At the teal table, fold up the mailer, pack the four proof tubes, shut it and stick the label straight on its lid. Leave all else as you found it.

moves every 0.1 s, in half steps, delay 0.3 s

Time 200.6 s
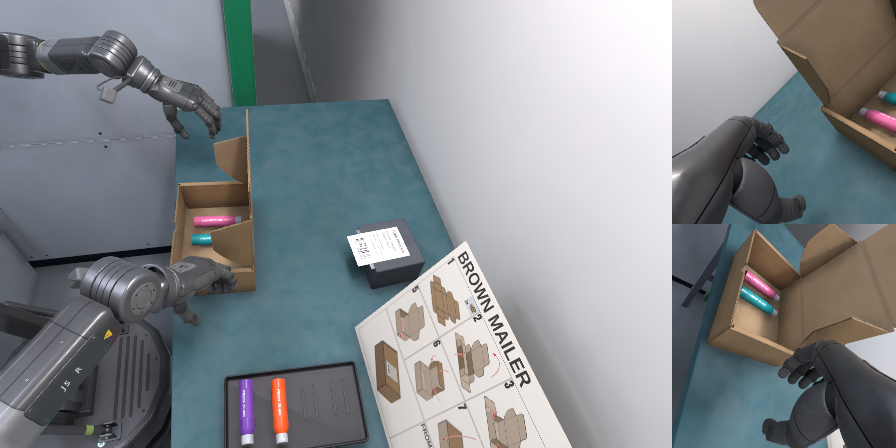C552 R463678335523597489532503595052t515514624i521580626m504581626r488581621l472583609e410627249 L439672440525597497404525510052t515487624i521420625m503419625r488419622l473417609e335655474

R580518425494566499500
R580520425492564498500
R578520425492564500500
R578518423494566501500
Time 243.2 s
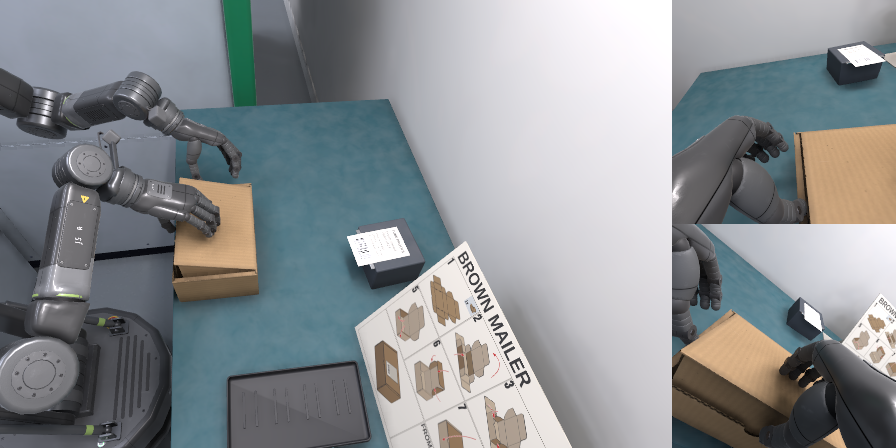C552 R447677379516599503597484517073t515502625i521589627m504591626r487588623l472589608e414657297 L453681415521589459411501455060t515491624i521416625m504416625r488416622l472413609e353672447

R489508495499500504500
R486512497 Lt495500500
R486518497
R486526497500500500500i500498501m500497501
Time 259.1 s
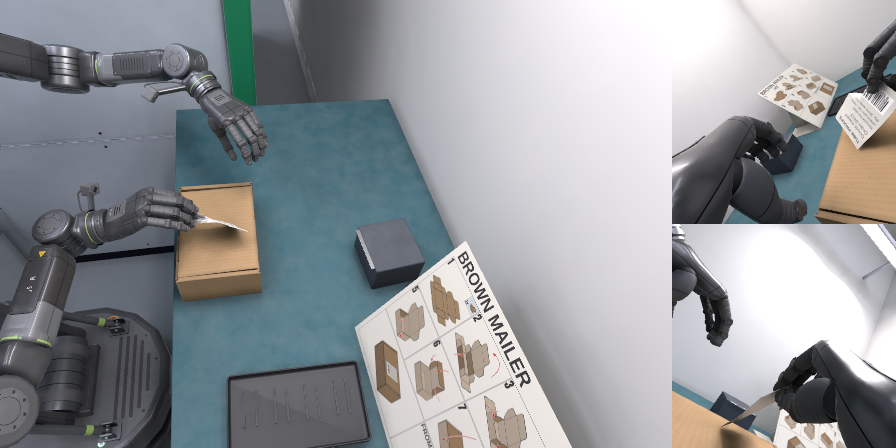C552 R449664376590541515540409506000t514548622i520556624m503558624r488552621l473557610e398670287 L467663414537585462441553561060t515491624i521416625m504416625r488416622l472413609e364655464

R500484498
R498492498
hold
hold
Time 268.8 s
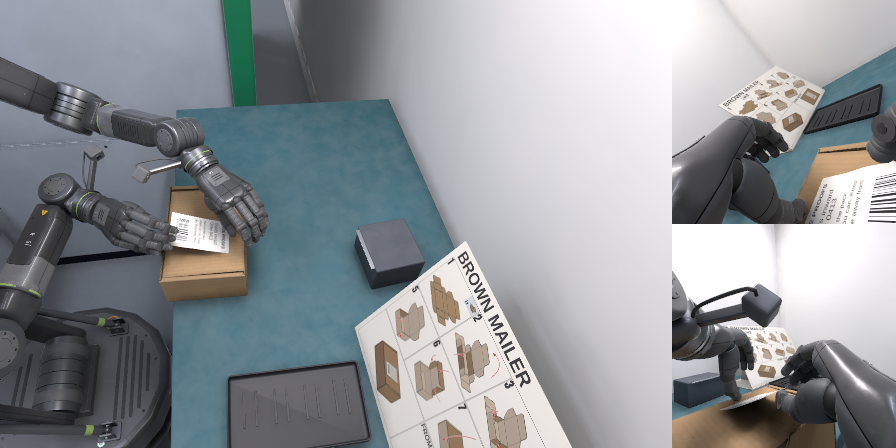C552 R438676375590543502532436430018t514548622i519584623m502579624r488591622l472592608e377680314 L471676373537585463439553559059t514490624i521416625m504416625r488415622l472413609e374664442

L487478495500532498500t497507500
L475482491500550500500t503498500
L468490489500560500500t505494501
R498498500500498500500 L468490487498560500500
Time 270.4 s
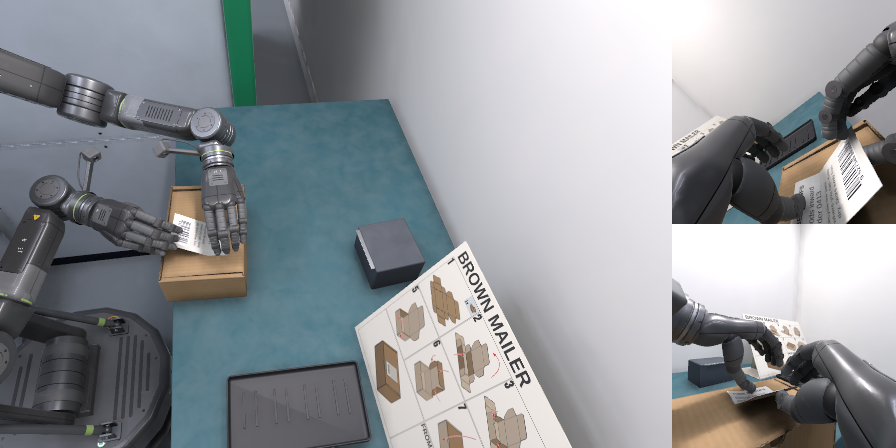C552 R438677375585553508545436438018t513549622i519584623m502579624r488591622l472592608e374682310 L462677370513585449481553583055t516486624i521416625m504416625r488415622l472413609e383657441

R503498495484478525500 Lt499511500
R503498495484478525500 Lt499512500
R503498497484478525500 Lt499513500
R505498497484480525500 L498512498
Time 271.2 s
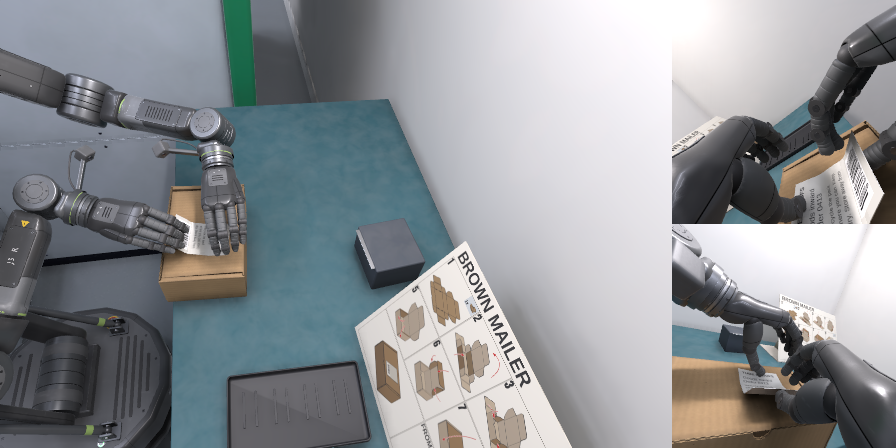C552 R438678374563576514575444464018t514549622i519584623m502579624r488591622l472592608e376681303 L462676369513585449481553583057t515488624i521416625m504416625r488415622l472413609e383656441

R502498498485480523500e528492496 Lt499514500
R502498498484480525500 Lt499515499
R504496499484478525500
R504496499484478525500
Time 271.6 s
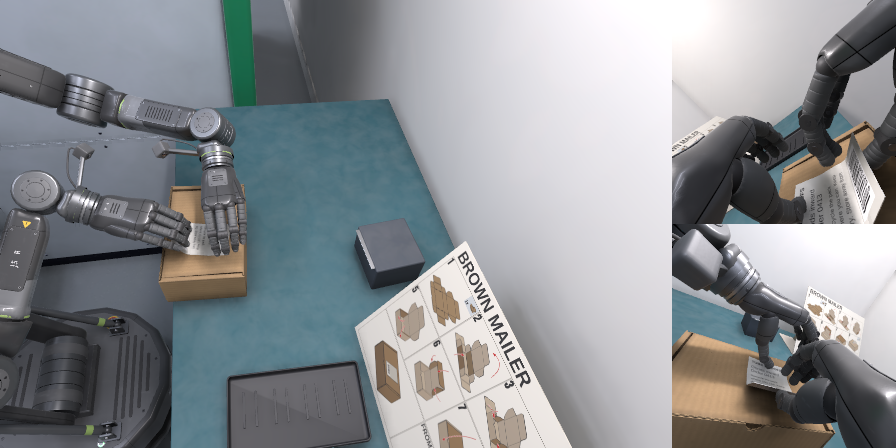C552 R438678374547587513588455483018t513549622i519584623m502579624r488591622l472592608e380680301 L462676369513585449481553583058t515489624i521416625m504416625r488415622l472413609e383657440

R504498499484478525500 L498514502500500502500
R502498500485480523500
R498498500487482522500
R494496501490488516500 Lt500513499
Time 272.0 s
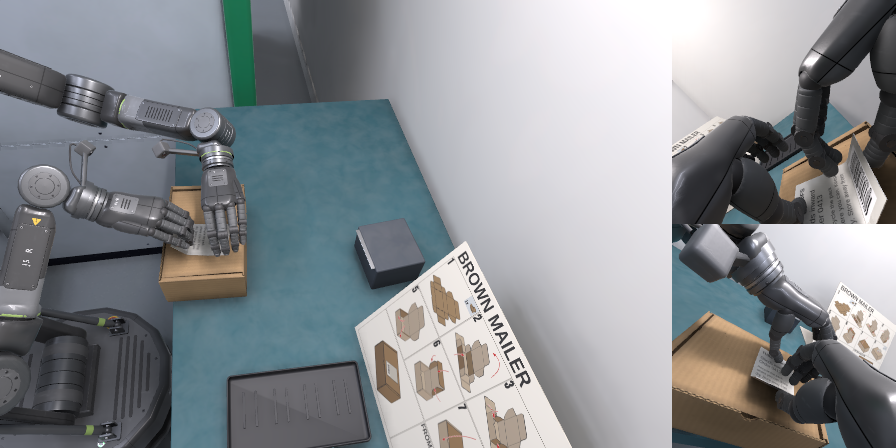C552 R438678374529595509596470501018t514549622i519584623m502579624r488591622l472592608e385678301 L462676369513585449481553583059t515490624i521416625m504416625r488415622l472413609e383657441

R486496499
R484494499500498502500 Lt500512499
Ri501500500m501499500
Ri501500501m501499501 Lt499511500
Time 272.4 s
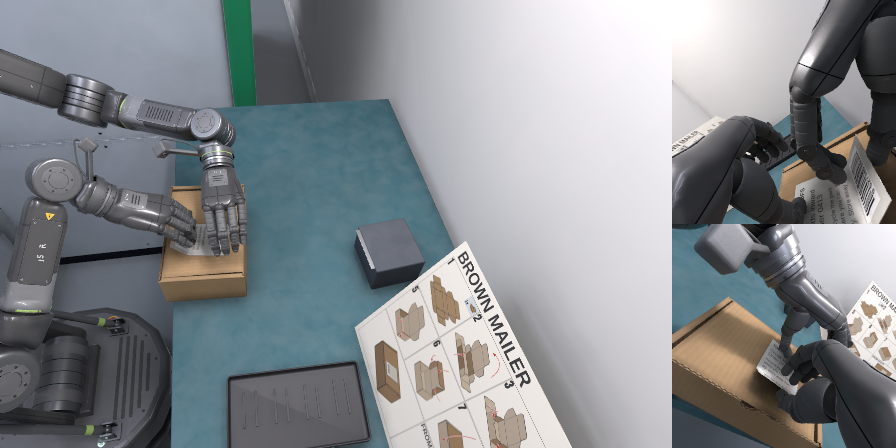C552 R437678373516599503598484513017t513549622i519584623m502579624r488591622l472592608e390676304 L462676369512585449481553583059t516489624i521416625m504416625r488415622l472413609e383657440

Lt500510500
Ri501499502
Rm501500501 Lt500509499
L498512500t500508499
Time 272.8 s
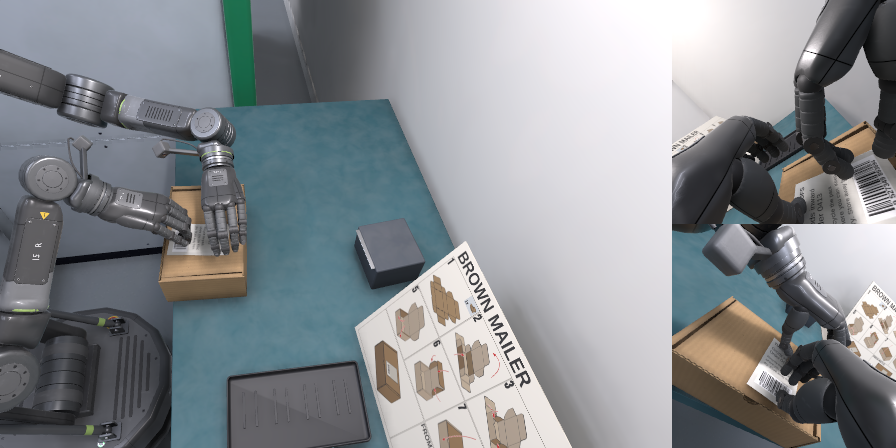C552 R435677373515599503598484514017t513549622i520584624m503578624r488591622l472592608e389676304 L462676369513585449481553583058t515489623i521416625m504416625r488415622l472413609e383657441

R500500500
Rm500499500 L498510500500500500500t500507500
hold
Lt500507500
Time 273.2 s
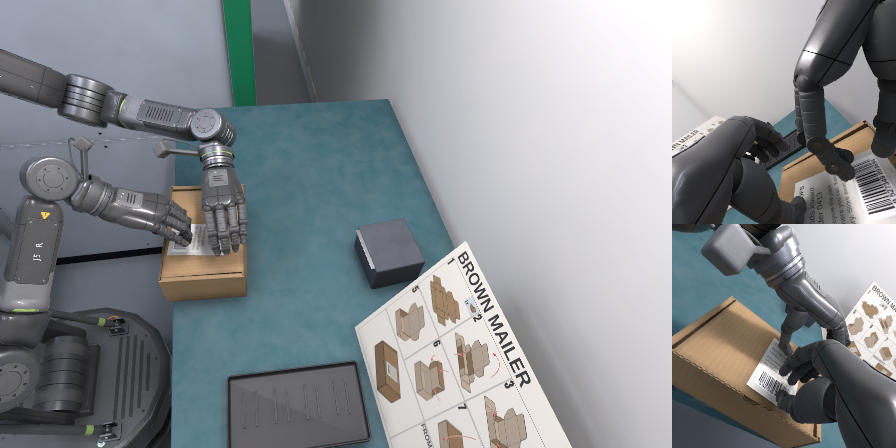C552 R436677373515599503598484514017t513549622i521583625m504578625r488591622l472592608e389677304 L462677369512585449481553583058t516489622i521416625m504416625r488415622l472413609e383657441

hold
hold
R502494498t502478503i500483500m500489500r500478500l500480502 L496474518500498500500t500507500
R506490501500500502500 L495446542500494500500
R518490504499500506500 L493438570498480500500t499502501
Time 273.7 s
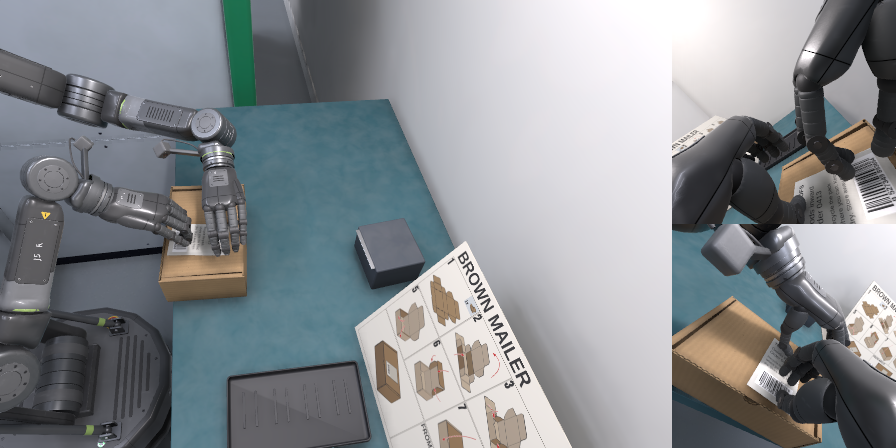C552 R436678374515599503598484514016t513549622i521583625m504578625r488591622l472592608e389677304 L462677369512585449481553583057t516488622i521416625m504416625r488415622l472413609e383657441

R529492508497500512500r500493499l500495499 L485456585498468500500t499497502
R537494508497502514500l500496499 L481472596500458500500
R537494508499502514500e530480521 L483474597500456500500
R539498507499502514500 L483478595500456500500
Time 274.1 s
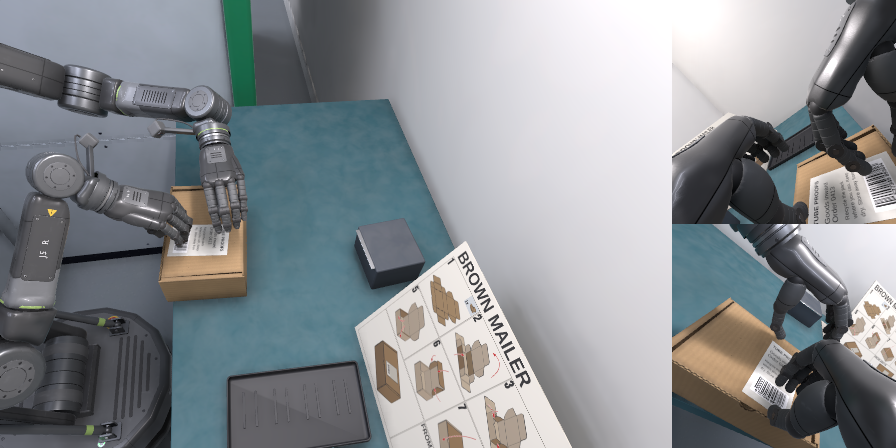C552 R437676374513599503598486514023t515529625i521567625m504567625r488570622l472573610e390676305 L462669377515585450476553582063t516494622i521416625m504416625r488415622l472413609e381655447

R538500506499500514500 L485478585500458500500
R530508504498500510500 L489484561500470500500
R520518500 L492488535500482500500
R515526499 L495496511
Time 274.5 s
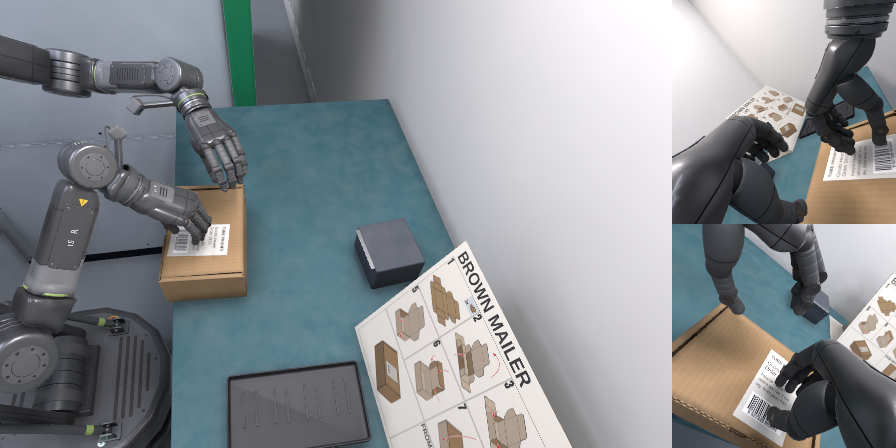C552 R445676376503600501599497513024t515527625i521566625m504567625r488567622l472569609e396672310 L459664397530585456453553571060t515491624i521416625m504416625r488415622l472413609e366656462

R511528498502500500500
R505518497
Ri500501500
hold
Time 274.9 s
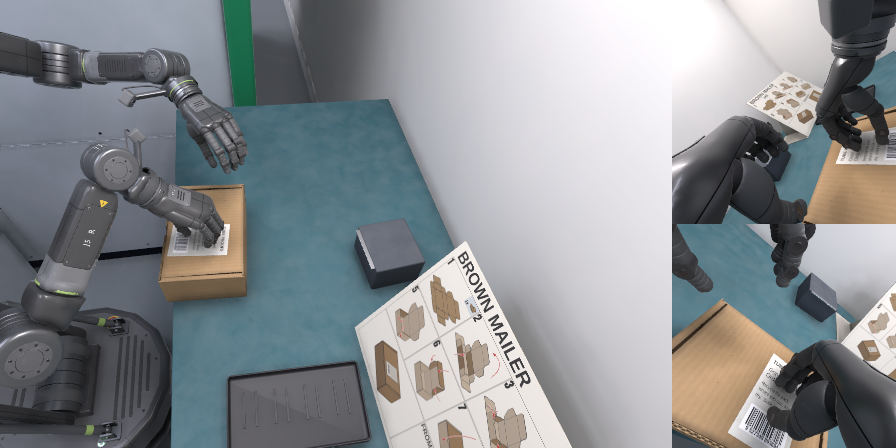C552 R450680377498600500599502513024t515527625i521566625m504567625r488567622l472569609e398671311 L458662406536585461443553563060t515491624i521416625m504416625r488415622l472413609e359654467

hold
Ri500503501 L500498498
Rt500495500i500509501m500507501r500505500l500505500
Rt500489500i500517501m500513501r500511500l500511500
Rt500485499i500525500m500521500r500515500l500514500
Rt500483499i500531498m500520500r500517500l501514500
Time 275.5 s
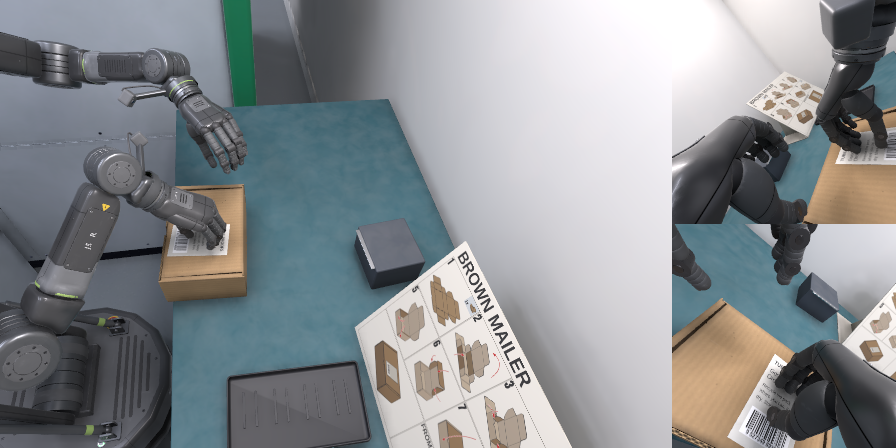C552 R451681377499600501599501513023t515527625i521564625m504566625r488567622l472569609e397671311 L458662406536585461443553563060t515491624i521416625m504416625r488415622l472413609e359654467

Rt500482500i500532496m500525499r500516500l501512499
Rt500484500i500528495m500528497r500515500l500510497
Ri500506500m500526497l499509496
Ri500492503m500520498
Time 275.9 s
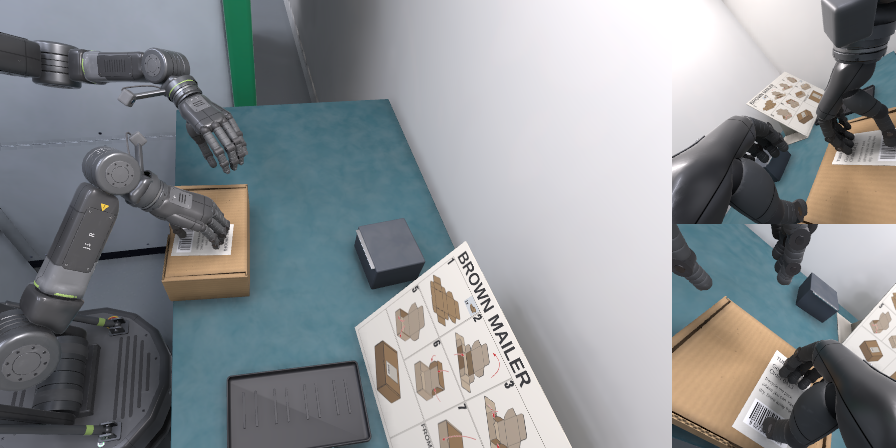C552 R450681377499600501599501513057t515512624i521586625m504584625r488583622l472585610e397671311 L458662406536585461443553563060t515491624i521416625m504416625r488415622l472413609e359654467

Ri500487504m500508499
R498502498m500504500
Rt500505501i500492502m500493503
Rt500511502i500489503m500488504
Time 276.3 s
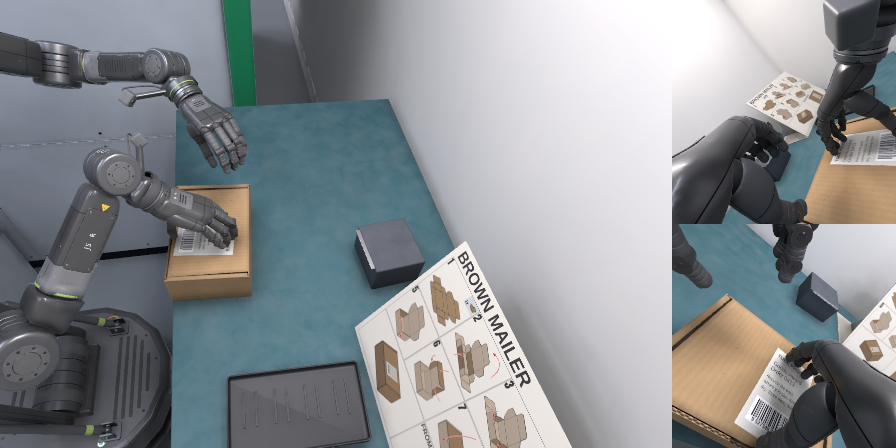C552 R451681377499600501599501513096t515497624i521605623m504611621r488597622l473594607e397671311 L458662406536585461443553563060t515491624i521416625m504416625r488415622l472413609e359654467

Rt500518502i500486503m500486504
Rt501518500i500487502m500488502
Rt501514499i500490501m500490501r500498500l500502499
Rt500505500i500494501m500494501
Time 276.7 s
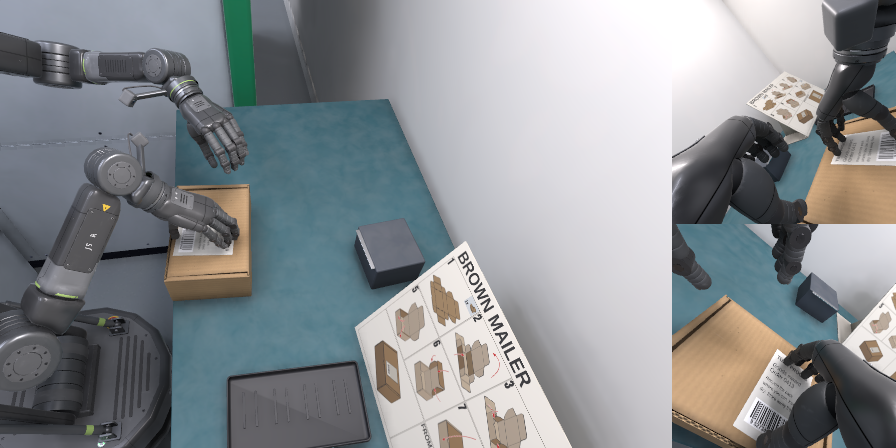C552 R451681377500600501599500513089t515501625i521600625m504610623r488598622l473594607e397671311 L458662406536585461443553563060t515491624i521416625m504416625r488415622l472413609e359654467

Rt499479499i500507499m500494500r500501500l499504498
Ri500508498m500494500
Ri500509498m500493500
Ri500506499m500491501
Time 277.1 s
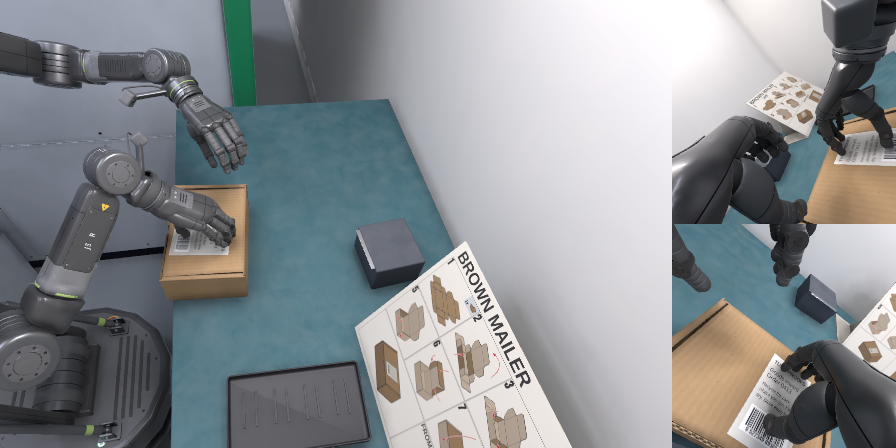C552 R451681377500600501599500513063t516519625i521591627m504602625r488596622l473594607e397671311 L458662406536585461443553563060t515491624i521416625m504416625r488415622l472413609e359654467

Ri501500500m500491501
Ri500498501m500490501
Ri500497501m501491501
hold
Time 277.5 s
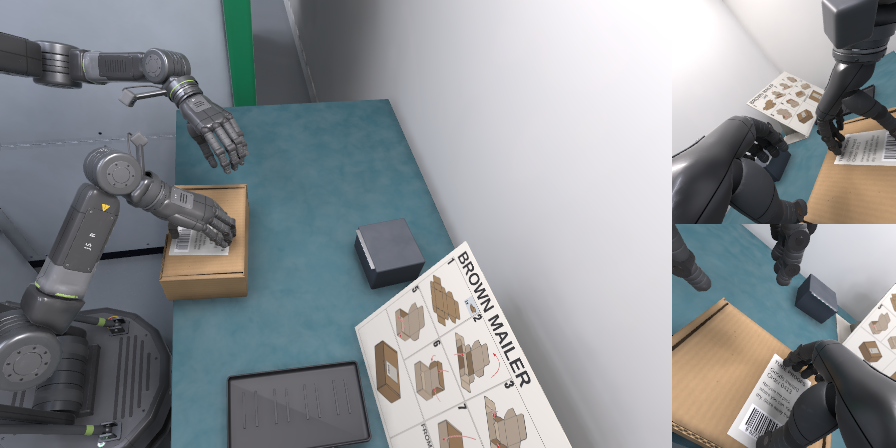C552 R451681377500600501599500513088t515497625i521599625m504602624r487598622l473595607e397671311 L458662406536585461443553563060t515491624i521416625m504416625r488415622l472413609e359654467

Ri500499500
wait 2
Rm500492502
R500506498
R513506499
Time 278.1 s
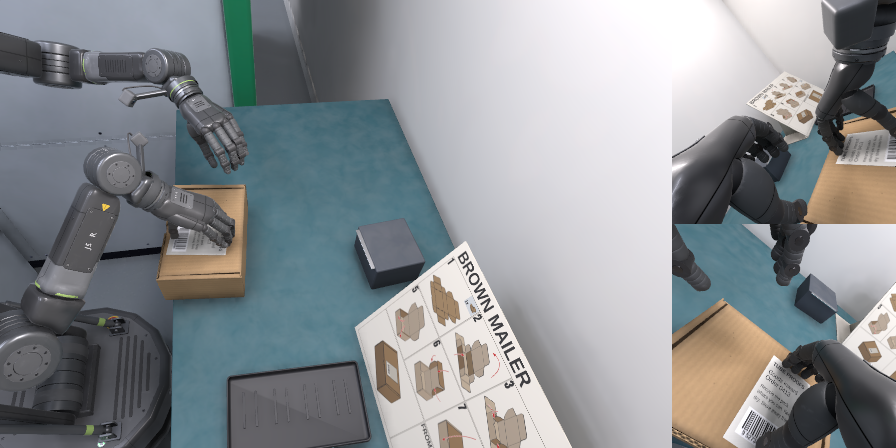C552 R451681377500600501599500513086t515497625i521598626m504598625r487598622l473595607e397671311 L458662406536585461443553563060t515491624i521416625m504416625r488415622l472413609e359654467

R522508501e518488500
R528508502e528480492
R525510499499500504500m501503501e527480490
R515508499m501509501e514490493
Rm501512501
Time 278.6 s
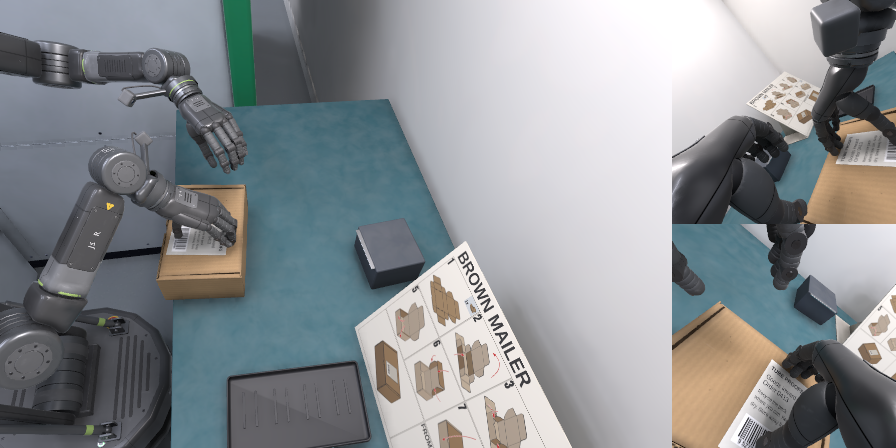C552 R454681377500600501599500513082t515496625i521597626m504589625r487598622l473595607e399670311 L458662406536585461443553563060t515491624i521416625m504416625r488415622l472413609e359654467

Rm500514501
Rm500515501
Rm500516501
R501492496m500513500e513490495
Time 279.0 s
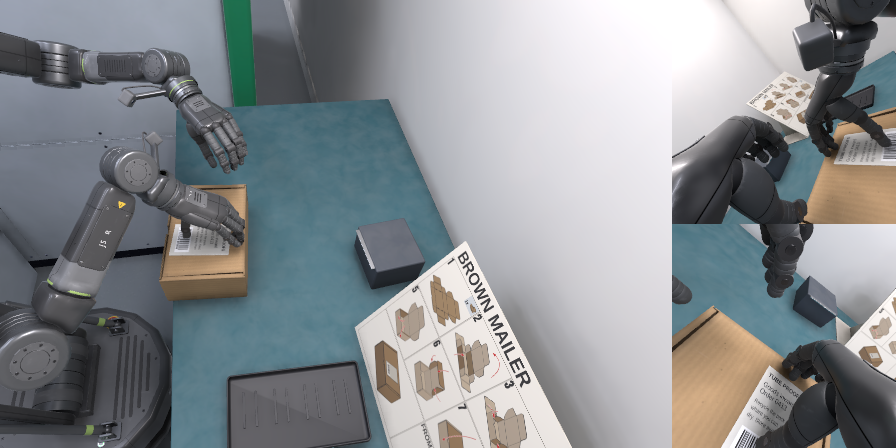C552 R457681378500600501599500513080t515496625i521597626m504586625r487598622l473595607e403667310 L458662406536585461443553563060t515491624i521416625m504416625r488415622l472413609e359654467

R499458494m500509500e537470490
R499436477500498500500m500503500e552456468
R494436452501494496500m500495500e549458437
R489454422501490494500m500493500e528472408
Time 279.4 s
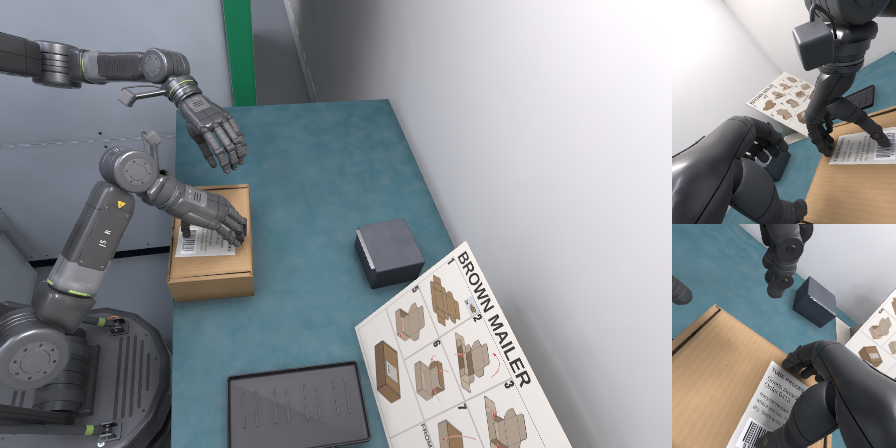C552 R457680378499600500599501513088t515496625i521597626m504601626r487598622l473595607e403667309 L458662406536585461443553563060t515491624i521416625m504416625r488415622l472413609e359654467

R486466405504488493500m500494500e503488394
R484474396504488491500e483496390
R484476396502486490500
R486476397502486492500
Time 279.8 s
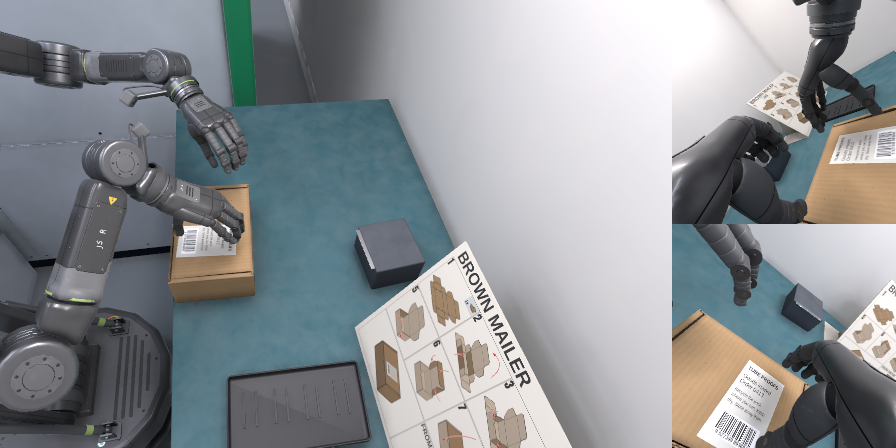C552 R456669370502600501599498517087t515496625i521597626m504600626r487598622l473595607e412659298 L458663407536585461443553563060t515491624i521416625m504416625r488415622l472413609e359654467

R486476395502486490500
R489482418502490492500
R493488457
hold
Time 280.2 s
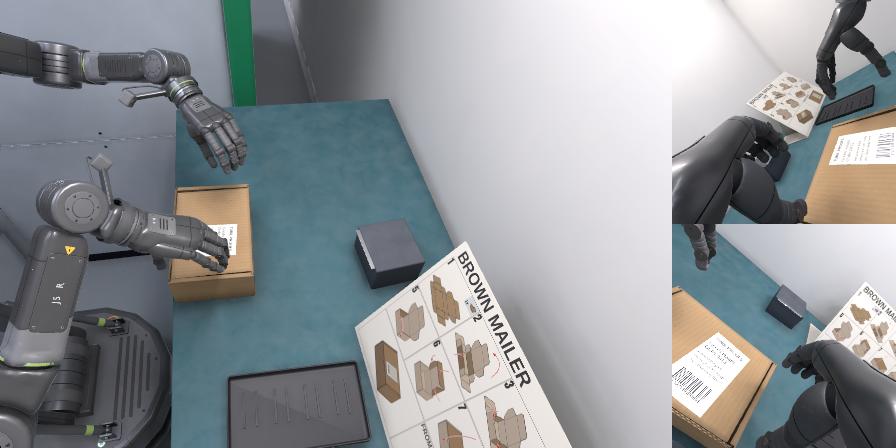C552 R454664349508600503596491525086t515496625i521597626m504598626r487598622l473595607e407658275 L458662406536585461443553563060t515491624i521416625m504416625r488415622l472413609e359654467

hold
hold
hold
hold
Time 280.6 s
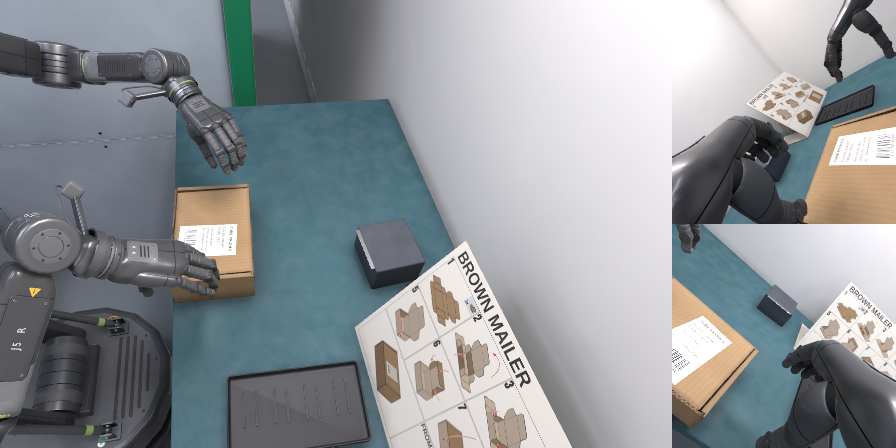C552 R453662338512599505595487530086t515496625i521597626m504598626r487598622l473595607e402656263 L458662406536585461443553563060t515491624i521416625m504416625r488415622l472413609e359654467

R497498497
hold
hold
hold
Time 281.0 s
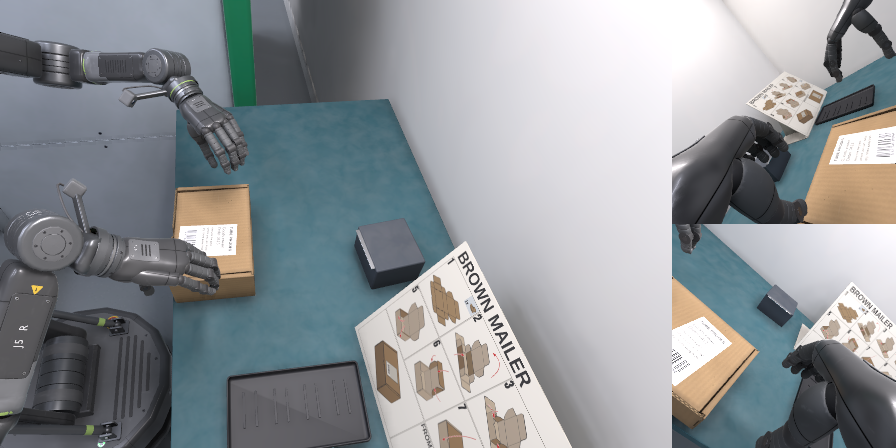C552 R453662338512599504595488530086t515496625i521597626m504598626r487598622l473595607e402656264 L458662406536585461443553563060t515491624i521416625m504416625r488415622l472413609e359654467

hold
hold
hold
hold
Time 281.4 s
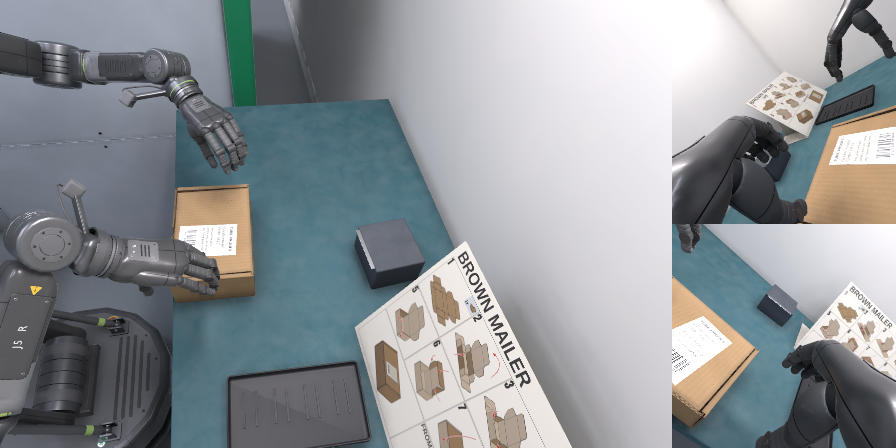C552 R453662338512599504595488530086t515496625i521597626m504598626r487598622l473595607e402656263 L458662406536585461443553563060t515491624i521416625m504416625r488415622l472413609e359654467

hold
hold
hold
hold
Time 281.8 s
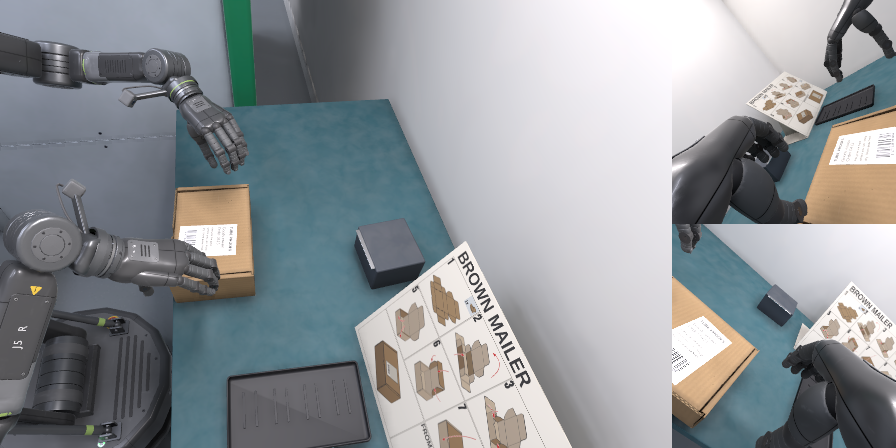C552 R453662338512599504595488530086t515496625i521597626m504598626r487598622l473595607e402656263 L458662406536585461443553563060t515491624i521416625m504416625r488415622l472413609e359654467

done
